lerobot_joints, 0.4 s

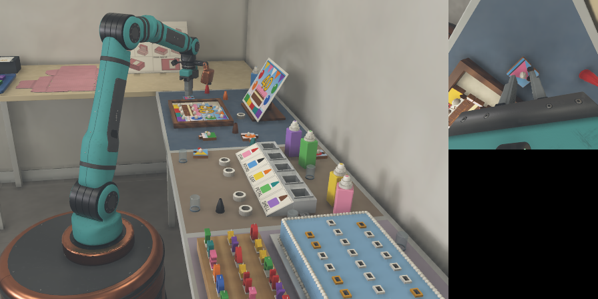R joints -48 18 92 0 70 87, 570 562 38, 0 0 -100, 63 78 0, 27. Base. Camera -8 -1494 710, 32 85 -41, 94 -34 2
{"j1.pos": -47.8, "j2.pos": 17.8, "j3.pos": 92.4, "j4.pos": 0.1, "j5.pos": 69.6, "j6.pos": 86.7, "grip.pos": 25, "forward.pos": 0.0, "left.pos": 0.0, "turn_left.pos": 0.0}

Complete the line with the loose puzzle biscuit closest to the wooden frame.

{"j1.pos": -47.8, "j2.pos": 18.1, "j3.pos": 93.3, "j4.pos": 0.1, "j5.pos": 68.3, "j6.pos": 86.7, "grip.pos": 25, "forward.pos": -0.1, "left.pos": -0.1, "turn_left.pos": 0.0}
